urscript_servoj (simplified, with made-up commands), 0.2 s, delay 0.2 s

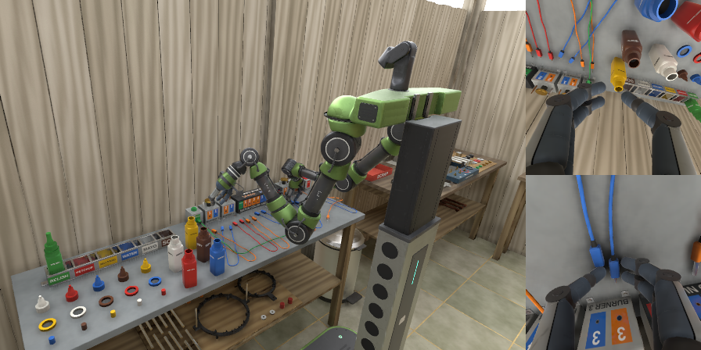R joints -10 30 62 -37 -98 -74, 650 -188 23, 9 4 -100, 14 99 5, 21, tips 0 -19 145, 12 19 147, -12 19 147. L joints 24 11 132 -36 -104 -115, 481 460 272, 43 12 -90, -20 98 3, 22, tips 0 20 145, 12 -19 147, -12 -19 147. Torso joints 699. Base. Camera -559 1152 902, 69 -62 -38, -65 -76 5
right: servoj([-0.1675, 0.5288, 1.0749, -0.6476, -1.7166, -1.2915])
right: rq_move(213)
right: set_thumb([0.000, -0.019, 0.145])
right: set_index([0.012, 0.019, 0.147])
right: set_middle([-0.012, 0.019, 0.147])
left: servoj([0.4255, 0.1989, 2.2960, -0.6302, -1.8145, -2.0125])
left: rq_move(211)
left: set_thumb([0.000, 0.020, 0.145])
left: set_index([0.012, -0.019, 0.147])
left: set_middle([-0.012, -0.019, 0.147])
set_torso([0.699])
set_base([0.000, 0.000, 0.0000])

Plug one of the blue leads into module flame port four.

right: servoj([-0.1691, 0.5240, 1.0610, -0.6424, -1.7076, -1.2823])
right: rq_move(209)
right: set_thumb([0.000, -0.021, 0.146])
right: set_index([0.012, 0.020, 0.147])
left: servoj([0.4239, 0.2004, 2.2927, -0.6314, -1.8142, -2.0115])
left: rq_move(210)
set_base([0.000, 0.000, 0.0002])
